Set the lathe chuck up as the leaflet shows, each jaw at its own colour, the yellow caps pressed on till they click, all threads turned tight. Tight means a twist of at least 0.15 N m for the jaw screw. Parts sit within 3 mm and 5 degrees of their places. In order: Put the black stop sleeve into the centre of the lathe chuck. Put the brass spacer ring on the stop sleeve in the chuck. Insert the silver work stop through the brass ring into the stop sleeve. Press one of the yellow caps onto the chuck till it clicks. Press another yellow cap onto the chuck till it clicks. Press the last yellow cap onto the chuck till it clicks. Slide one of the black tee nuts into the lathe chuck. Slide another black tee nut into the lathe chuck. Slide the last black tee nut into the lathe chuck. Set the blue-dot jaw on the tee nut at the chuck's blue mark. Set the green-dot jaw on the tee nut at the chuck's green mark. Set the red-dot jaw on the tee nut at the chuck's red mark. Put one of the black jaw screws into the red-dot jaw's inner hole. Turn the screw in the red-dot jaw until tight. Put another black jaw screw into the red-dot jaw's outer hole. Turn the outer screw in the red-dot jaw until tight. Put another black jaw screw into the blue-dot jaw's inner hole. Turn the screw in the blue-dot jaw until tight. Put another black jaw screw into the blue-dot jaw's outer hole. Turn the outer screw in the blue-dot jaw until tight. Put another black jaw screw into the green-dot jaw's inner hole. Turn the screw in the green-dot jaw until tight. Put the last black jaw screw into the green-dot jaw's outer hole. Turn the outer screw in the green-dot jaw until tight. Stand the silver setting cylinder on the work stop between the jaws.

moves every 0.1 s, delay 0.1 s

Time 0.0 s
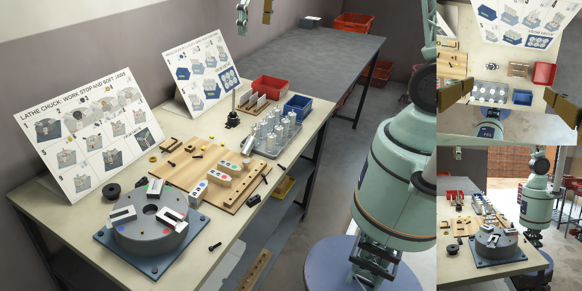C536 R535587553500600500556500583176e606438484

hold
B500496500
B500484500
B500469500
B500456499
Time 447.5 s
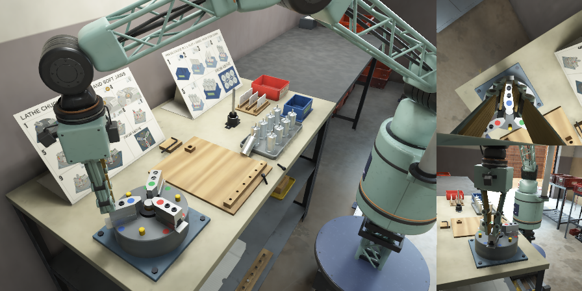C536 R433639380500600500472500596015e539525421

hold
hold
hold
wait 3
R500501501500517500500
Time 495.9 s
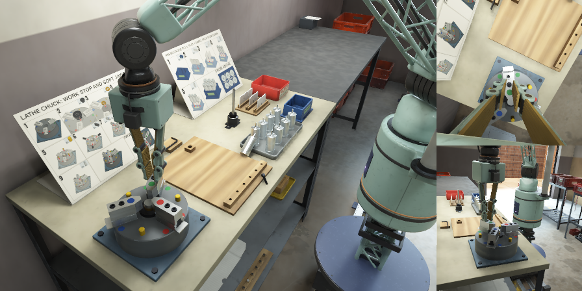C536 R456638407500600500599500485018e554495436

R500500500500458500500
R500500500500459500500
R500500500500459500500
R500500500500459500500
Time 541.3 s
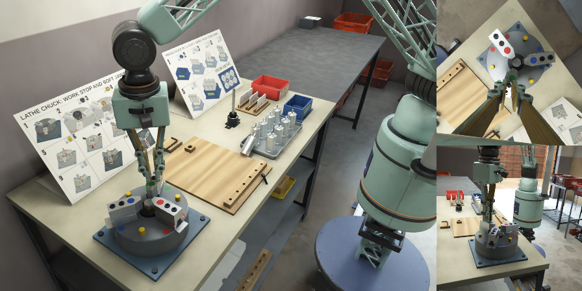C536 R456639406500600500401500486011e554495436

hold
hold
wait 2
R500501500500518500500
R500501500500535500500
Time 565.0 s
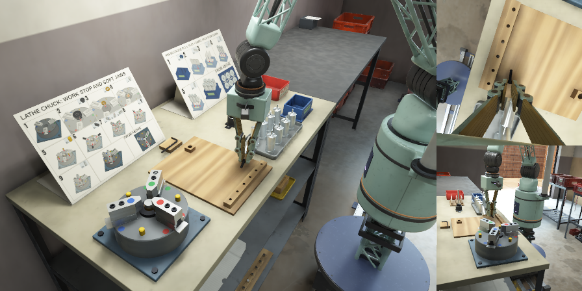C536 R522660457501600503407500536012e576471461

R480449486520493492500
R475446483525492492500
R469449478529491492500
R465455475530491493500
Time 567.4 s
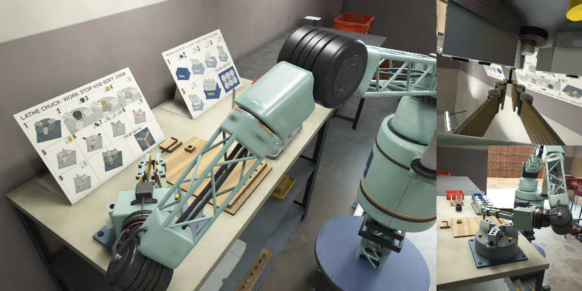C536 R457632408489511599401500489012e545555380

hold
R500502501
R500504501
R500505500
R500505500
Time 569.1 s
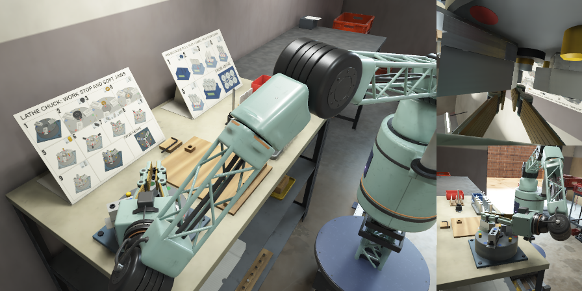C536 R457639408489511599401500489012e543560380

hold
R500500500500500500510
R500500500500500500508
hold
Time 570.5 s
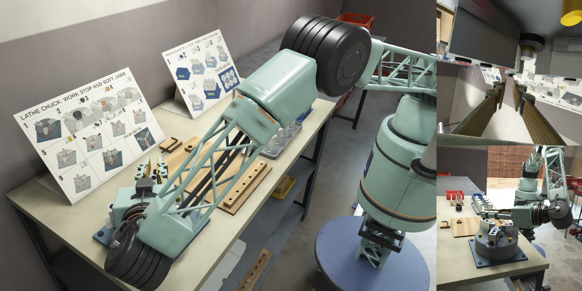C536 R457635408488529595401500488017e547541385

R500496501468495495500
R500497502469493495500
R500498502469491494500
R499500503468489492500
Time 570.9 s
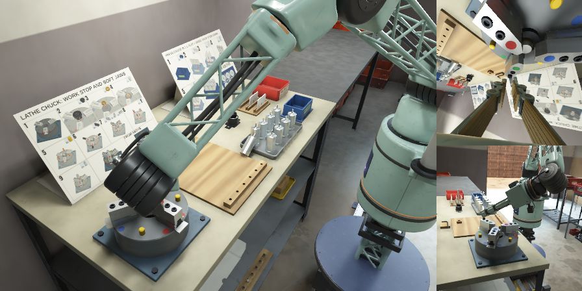C536 R457634408485564575402501480017e555513400

R499499505468488491500
R499499505468487490500
R500500504468486488500
R499499505471487488500
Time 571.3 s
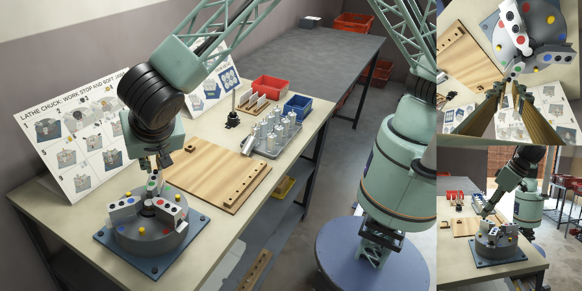C536 R457635410484590541408501462017e560494421

R498499504474486488500
R499500503479483489500
R499500504483481490500
R500502503488484492500
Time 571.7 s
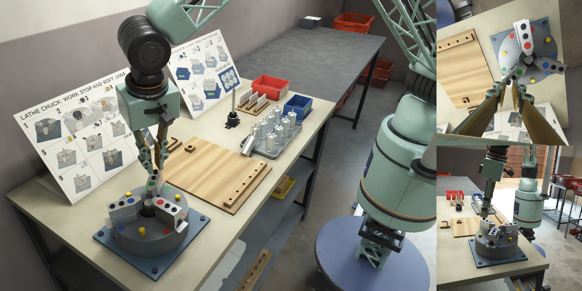C536 R456634411493599512417501445017e559491433

R499505503492488494500
hold
hold
hold
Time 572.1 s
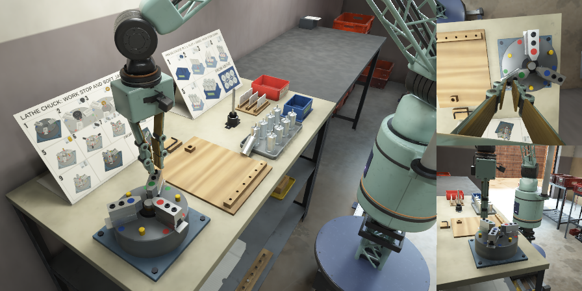C536 R456635412500600500428500431017e555493439

hold
R501500500500500500483
R501501500
R500503500
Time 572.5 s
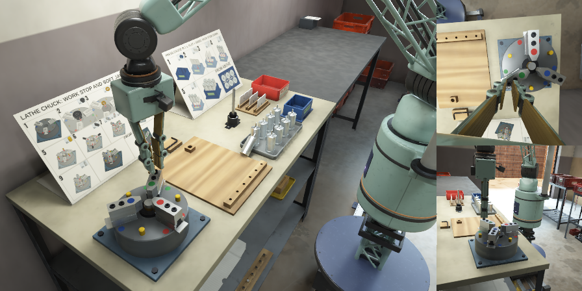C536 R456635412500600500428500431004e556493439

R500503500
R500502500
R500501500
R500503500
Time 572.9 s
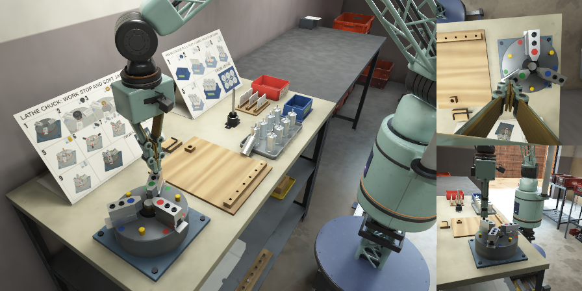C536 R456636412500600500428500431000e555493439

R500504500
R500504500
R500504500
R500503500
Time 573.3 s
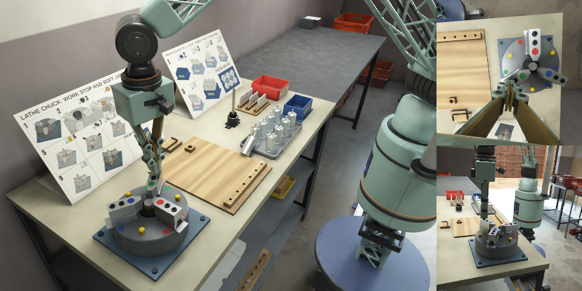C536 R456637412500600500428500431000e555493439

R500500500
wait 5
R500502500
R500503500500503500500
R500503500500517500500
R500503500500532500500
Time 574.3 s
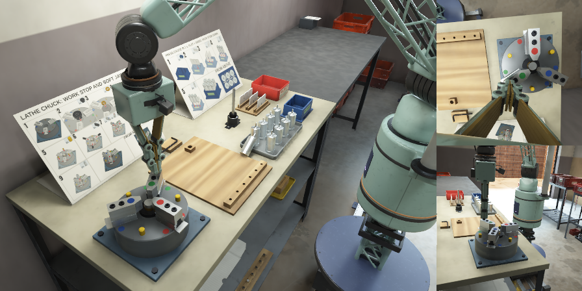C536 R456637412500600500422500438000e555493439

R500503500500540500500
R500503500500542500500
R500503500500542499500
R500503500500542499500
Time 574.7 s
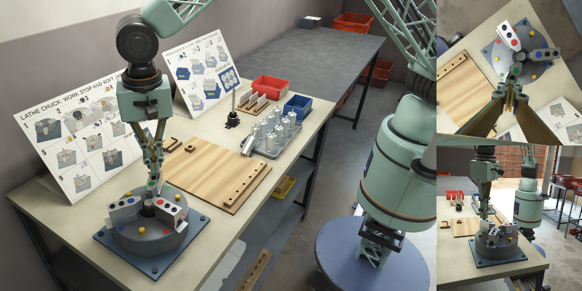C536 R456637412500600500400500492000e555494439

R500503500500542500500
R500503500500542500500
R500503500500542500500
R500503500500542499500
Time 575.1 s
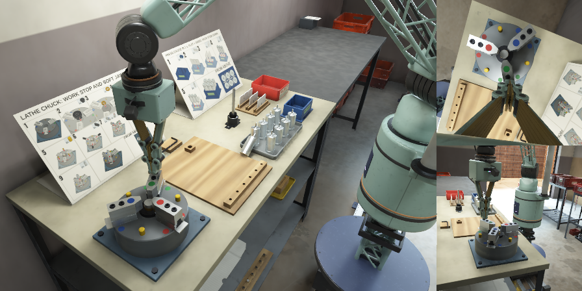C536 R456637412500600500414500550000e555494439

R500503500500542500500
R500504500500542500500
R501504500500542500500
R501504500500542499500
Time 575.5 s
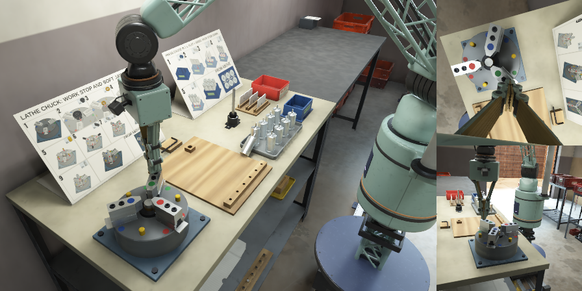C536 R456637412500600500458500591000e555493439

R501504500500543499500
R501504500500542499500
R501504500500542500500
R501504500500542500500
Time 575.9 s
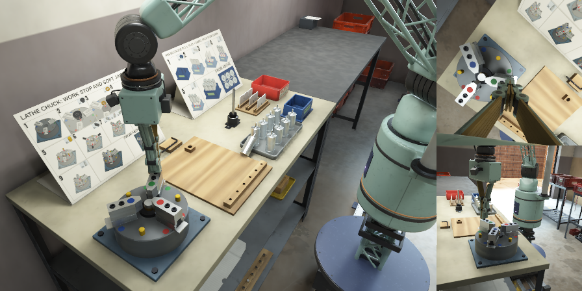C536 R456637412500600500517500598000e555494439

R501504500500542500500
R500504500500542499500
R501504500500542499500
R501504500500542499500
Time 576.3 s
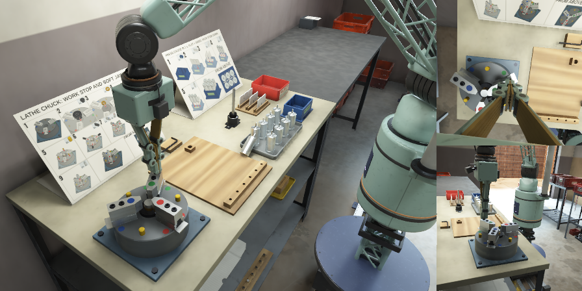C536 R456638412500600500571500571000e555494439

R501504500500542500500
R501504500500542500500
R501504500500542500500
R500504500500542500500
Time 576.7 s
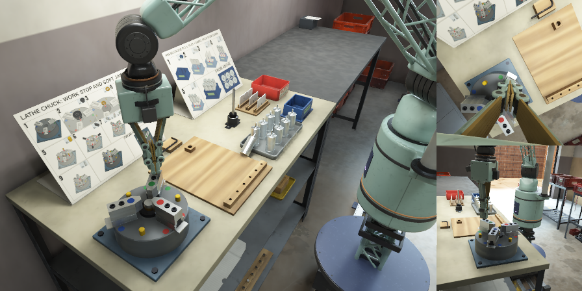C536 R456638412500600500598500518000e555493439

R500504500500543500500
R500504499500543499500
R500504499500542500500
R500504499500542500500
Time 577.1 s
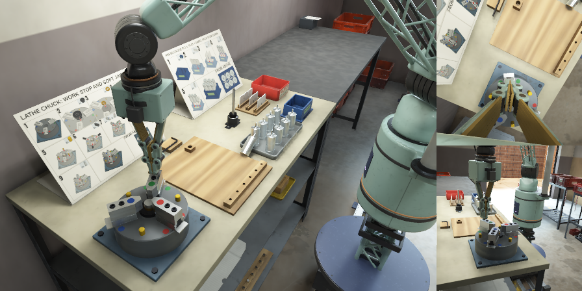C536 R456638412501600500591500458000e554494439

R500504500500541501500
R500504500500528500500
R500504500500512500500
hold
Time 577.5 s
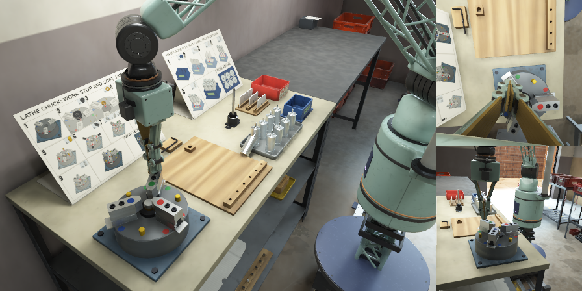C536 R456638412500600500567500426000e555494439

hold
R500501500
R500499500500497499500
R500499500500483499500
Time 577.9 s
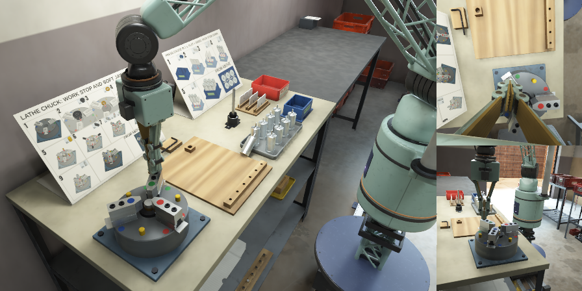C536 R456637412500600500568500427000e555494439

R500499500500468500500
R500500500500460500500
R500500500500458500500
R500500500499459500500
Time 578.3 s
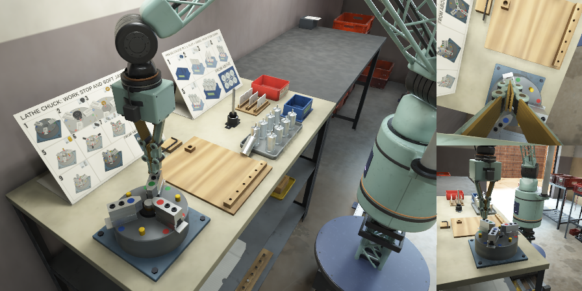C536 R456637412500600500596500471000e555494439

R501500500499459500500
R500500500500458500500
R500500500500458500500
R500500500500458500500
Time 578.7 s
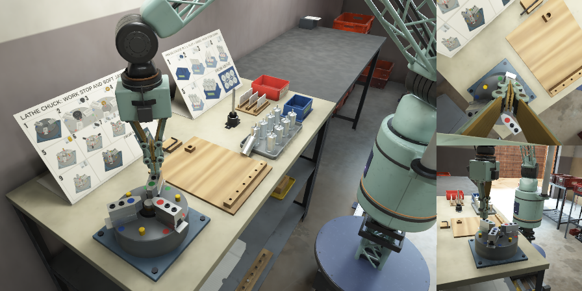C536 R456637412500600500595500531000e555493439

R500500500500458500500
R500500499500459500500
R500500500500459500500
R500500500500459500500
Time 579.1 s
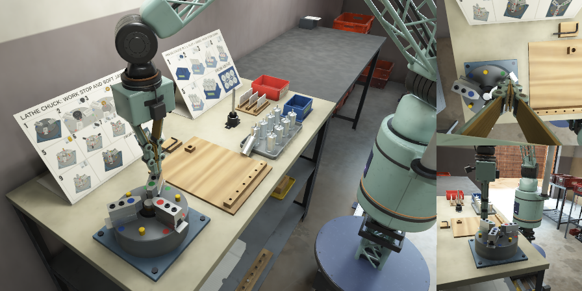C536 R456637412500600500560500580000e555493439

R500500500500459500500
R500500500500458500500
R500500500500458500500
R499500500500459500500
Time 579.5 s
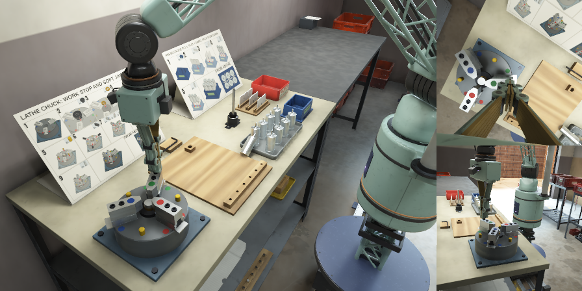C536 R456637412500600500503500600000e555493439

R500500500500459500500
R500500500500458500500
R500501500500458500500
R500500500500459500500
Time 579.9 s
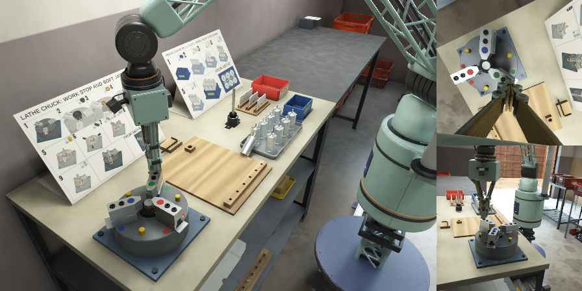C536 R456637412500600500445500584000e555494439

R500500500500459500500
R500500500500459500500
R500501500500459500500
R500500500500459500500
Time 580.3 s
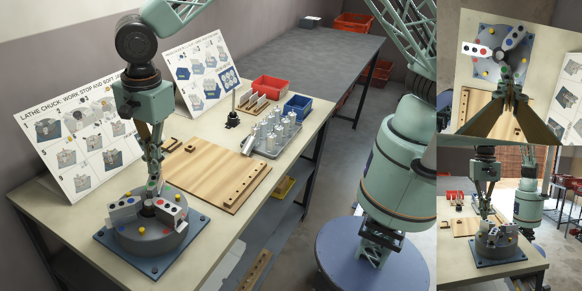C536 R456637412500600500407500538000e555494439

R500499500500458500500
R500500500500458500500
R500500500500458500500
R500500500500459500500
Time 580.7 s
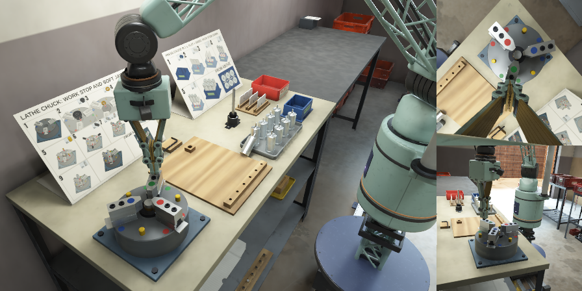C536 R456637412500600500403500477000e555494439

R500500500500459500500
R500500500500459500500
R500500500500458500500
R500500500499458500500
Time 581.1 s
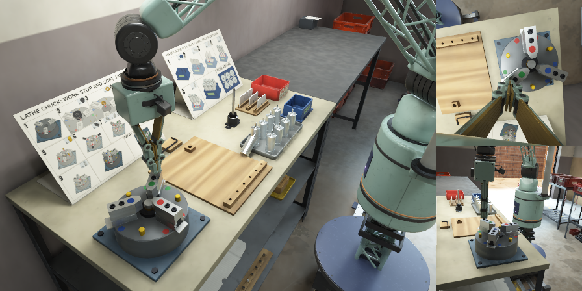C536 R456637412500600500433500426000e555493439

R500500500499459500500
R500501500500461500500
R500502500500474500500
R500504500500491500500
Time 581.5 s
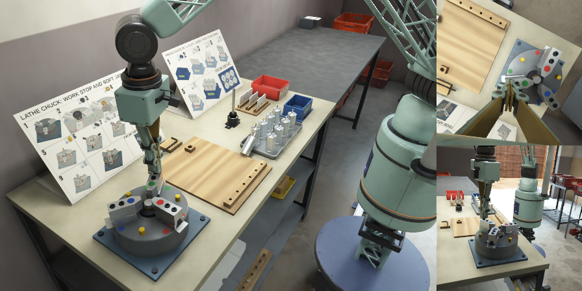C536 R456638412500600500479500402000e555494439

R500504501500514500500
R500504500500532500500
R500504500500541500500
R500504500500543500500
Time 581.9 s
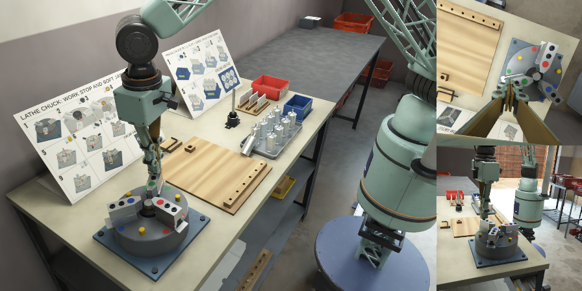C536 R456638412500600500447500415000e555493439

R500504500500543499500
R500504500500542499500
R501504500500542500500
R501504500500543500500
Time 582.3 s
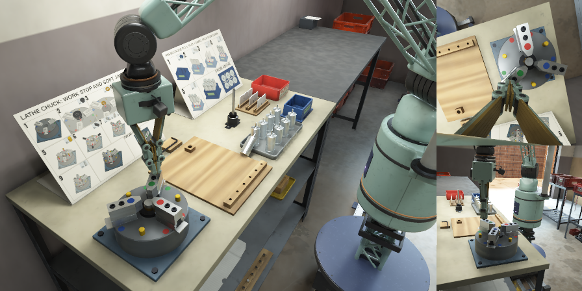C536 R456638412500600500408500461000e555494439

R501504500500543500500
R500504500500543499500
R500504500500543499500
R500504500500543500500
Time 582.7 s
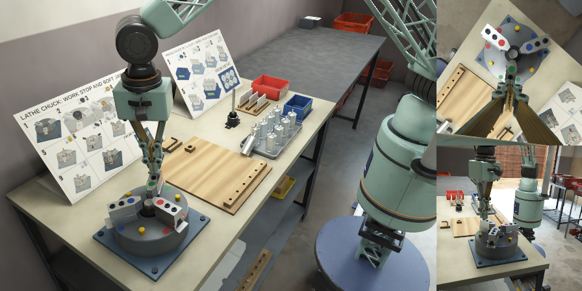C536 R456638412500600500401500513000e555494439

R500504500500543500500
R501504500500542500500
R500504500500543499500
R500504500500543499500
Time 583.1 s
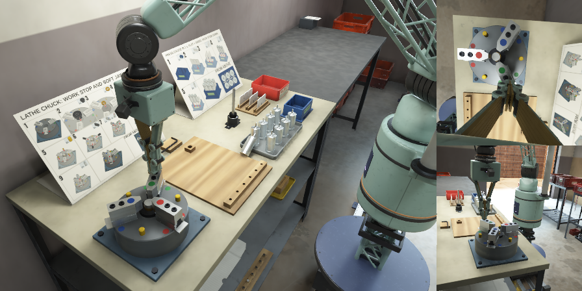C536 R456638412500600500432500573000e555494439

R500504500500543500500
R501504500500542500500
R501504500500543500500
R500504500500543499500
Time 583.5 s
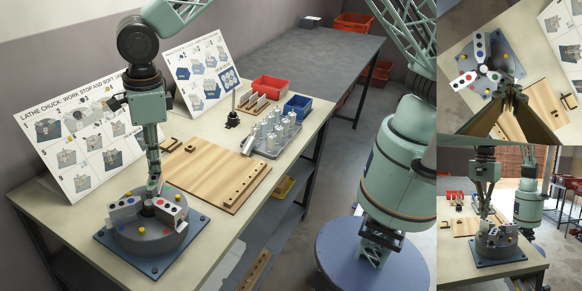C536 R456638412500600500486500599000e555493439

R500504499500543499500
R500504499500542500500
R500504500500543500500
R500504500500543500500
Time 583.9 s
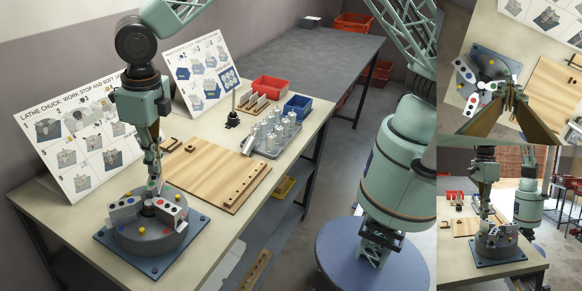C536 R456638412500600500546500589000e555494439

R500504500500543500500
R500504500500542500500
R500504500500542500500
R500504500500543500500
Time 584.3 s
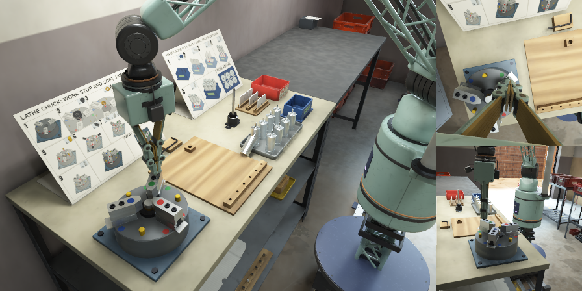C536 R456638412500600500588500547000e555494439

R500504500500543500500
R500504500500543500500
R500504500500542500500
R500504499500542500500
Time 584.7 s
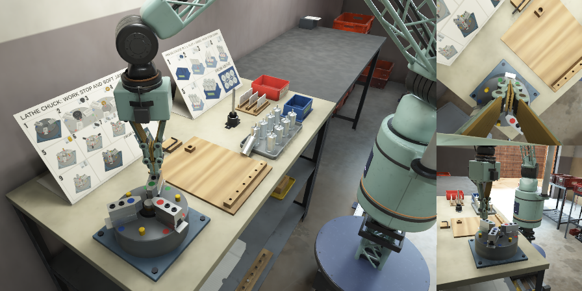C536 R456638412500600500599500488000e555494439

R500504499500543500500
R500504500500543500500
R500504500500542500500
R500504500500529500500
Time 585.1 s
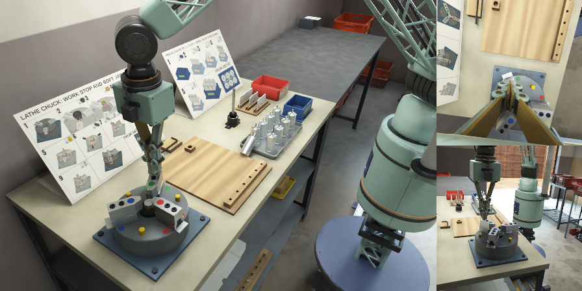C536 R456638412500600500579500439000e555494439

hold
R500504500500503500500
hold
R500504500500501500500
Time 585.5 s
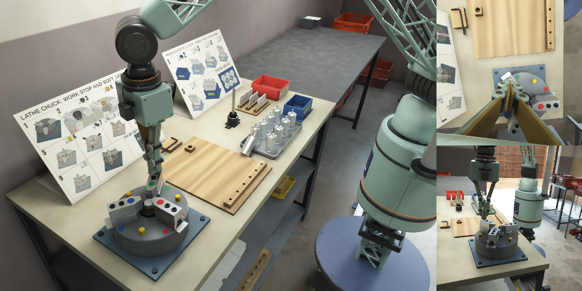C536 R456638412500600500567500426000e555494439

hold
R500502500
R500500500500499500500
R500499500500487500500
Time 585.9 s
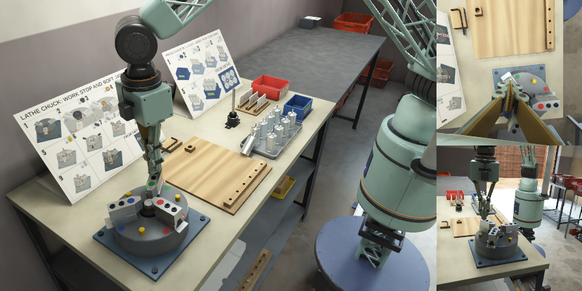C536 R456638412500600500568500426000e555494439

R500499500500471500500
R500499500500461500500
R500500500500459500500
R500500500500458500500
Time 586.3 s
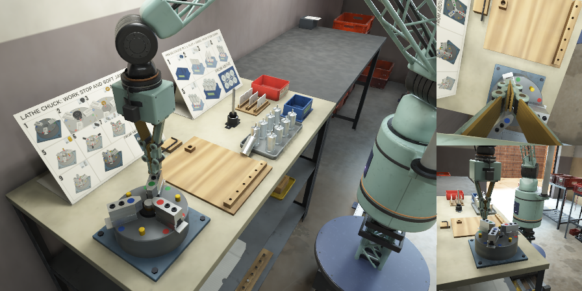C536 R456637412500600500595500467000e555494439

R500500500500458500500
R500500500500458500500
R500500500500459500500
R500500500500459500500
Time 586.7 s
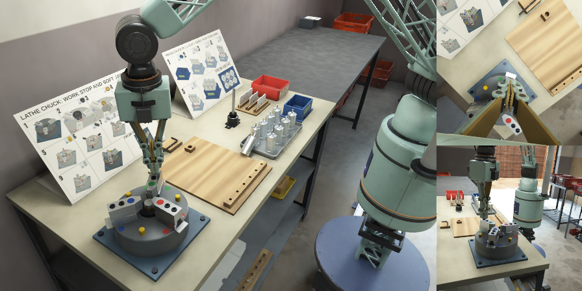C536 R456638412500600500596500528000e555493439

R500500500500459500500
R500500500500459500500
R500500500500458500500
R500500500500458500500
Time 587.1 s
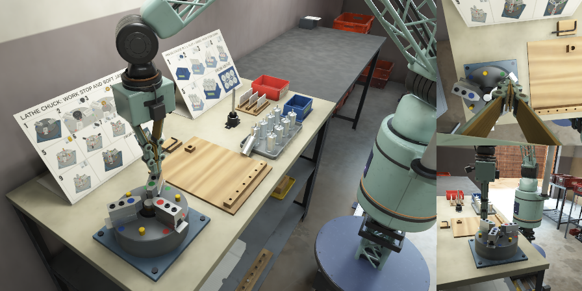C536 R456637412500600500563500578000e555493439

R500500500500459499500
R500500500500459499500
R500501500500459500500
R500501500500458500500
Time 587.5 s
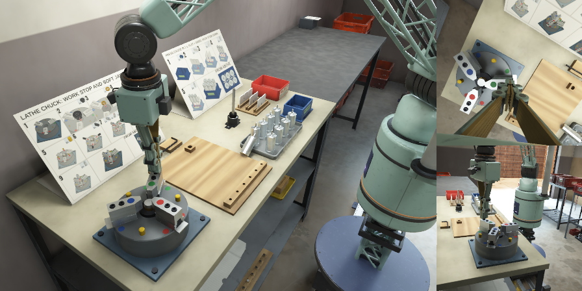C536 R456638412500600500507500600000e555494439

R500500500500458500500
R500500500500458500500
R500500500500459500500
R500500500500459500500
